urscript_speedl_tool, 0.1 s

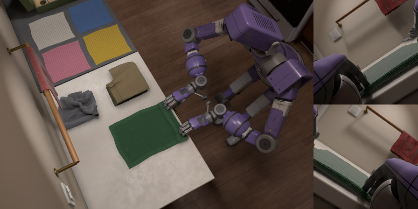R 75 1612 764, -54 78 -32, -69 -63 -36, 41, tips 15 19 124, 21 75 125, 4 75 125, -12 75 121. L 147 1612 626, -57 78 -25, 69 63 36, 40, tips 15 -19 124, 21 -74 125, 4 -75 125, -13 -75 122. Base. Camera 2415, 0 90 44, 100 0 0

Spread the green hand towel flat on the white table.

speedl(in_tool([-0.004, -0.015, -0.006, -0.33, 0.01, -0.01]), a=5) # right
rq_move(149) # right
set_thumb([0.000, 0.000, 0.000]) # right
set_index([0.000, -0.018, -0.001]) # right
set_middle([0.000, 0.000, 0.000]) # right
set_ring([0.000, 0.000, 0.000]) # right
speedl(in_tool([0.000, 0.023, -0.010, 0.35, -0.02, 0.03]), a=5) # left
rq_move(150) # left
set_thumb([0.000, 0.000, 0.000]) # left
set_index([0.000, 0.000, 0.000]) # left
set_middle([0.000, 0.000, 0.000]) # left
set_ring([0.000, 0.000, 0.000]) # left
set_base([0.000, 0.000, 0.00])
